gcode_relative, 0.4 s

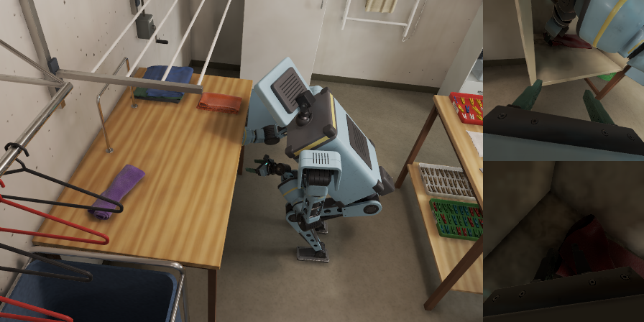R 778 -184 453, 66 10 -74, 59 -68 44, 32. L 435 -110 486, 82 -43 -39, -47 -88 -2, 80. Base. Camera 400 1460 1994, 5 -73 -69, -99 -12 6

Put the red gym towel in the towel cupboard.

T1 G91 G1 X4.2 Y-0.4 Z-1.3 A-0.3 B-0.1 C0.0 S21.5
